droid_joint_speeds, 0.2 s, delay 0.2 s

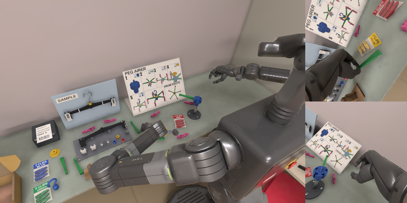R joints 47 79 -58 118 49 -24 42, 484 -284 1043, 37 27 -89, 86 25 44, 11, tips 15 29 124, 15 66 125, 6 44 74, -10 40 66, -22 39 60. L joints 47 53 -81 120 17 -68 50, 402 202 853, 8 26 -96, -92 38 3, 0, tips 15 -37 125, 16 -57 126, 6 -45 64, -10 -43 57, -22 -41 52. Torso joints 368. Base. Camera -151 476 1709, 64 -35 -68, -46 -89 1

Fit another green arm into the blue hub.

[0.00, 0.00, 0.00, 0.00, 0.00, 0.00, 0.00, 0.89, 0.000, 0.000, 0.000, 0.000, 0.000, 0.000, 0.000, 0.000, 0.000, 0.000, 0.000, 0.000, 0.000, 0.000, 0.000, 0.16, -0.20, 0.25, -0.08, 0.70, -0.38, 0.26, 1.00, 0.000, 0.000, 0.000, 0.000, 0.000, 0.000, 0.000, 0.000, 0.000, 0.000, 0.000, 0.000, 0.000, 0.000, 0.000, 0.000, 0.000, 0.000, 0.00]
